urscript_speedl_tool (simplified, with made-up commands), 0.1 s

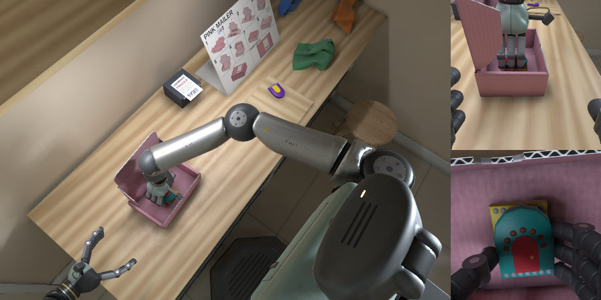R -170 1144 331, -1 100 0, -54 0 -84, 49, tips 0 -34 145, 23 31 146, 0 33 146, -23 33 146. L -289 1026 112, 57 34 75, 79 1 -61, 120, tips 0 70 145, 23 -68 147, 0 -68 147, -23 -68 147. Base. Camera 1999, 5 91 40, 100 -5 0

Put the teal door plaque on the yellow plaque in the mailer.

right: speedl(in_tool([0.000, 0.000, 0.000, 0.00, 0.00, 0.00]), a=5)
right: rq_move(187)
right: set_thumb([0.000, 0.000, 0.000])
right: set_index([0.000, 0.000, 0.000])
right: set_middle([0.000, 0.000, 0.000])
right: set_ring([0.000, 0.000, 0.000])
left: speedl(in_tool([0.000, 0.000, 0.000, 0.00, 0.00, 0.00]), a=5)
left: rq_move(13)
left: set_thumb([0.000, 0.000, 0.000])
left: set_index([0.000, 0.000, 0.000])
left: set_middle([0.000, 0.000, 0.000])
left: set_ring([0.000, 0.000, 0.000])
set_base([0.000, 0.000, 0.00])
